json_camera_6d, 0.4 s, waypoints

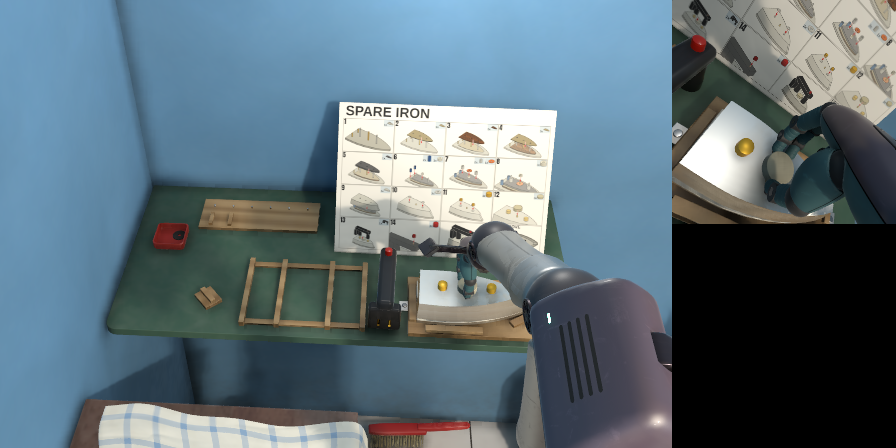R 241 109 1505, 0 74 68, 6 -67 74, 29, tips 15 23 124, 24 66 125, 6 68 125, -10 42 56, -22 42 51. Base. Camera 2014, 0 -74 -67
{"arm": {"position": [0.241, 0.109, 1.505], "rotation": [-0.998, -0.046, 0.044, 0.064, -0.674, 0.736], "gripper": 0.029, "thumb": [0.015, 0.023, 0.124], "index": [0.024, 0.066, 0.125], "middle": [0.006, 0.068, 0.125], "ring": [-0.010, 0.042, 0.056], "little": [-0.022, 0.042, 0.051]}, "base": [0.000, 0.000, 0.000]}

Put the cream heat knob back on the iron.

{"arm": {"position": [0.241, 0.109, 1.505], "rotation": [-0.997, -0.050, 0.059, 0.077, -0.675, 0.734], "gripper": 0.035, "thumb": [0.015, 0.019, 0.124], "index": [0.024, 0.071, 0.125], "middle": [0.006, 0.073, 0.125], "ring": [-0.010, 0.042, 0.056], "little": [-0.022, 0.042, 0.051]}, "base": [0.000, 0.000, 0.000]}
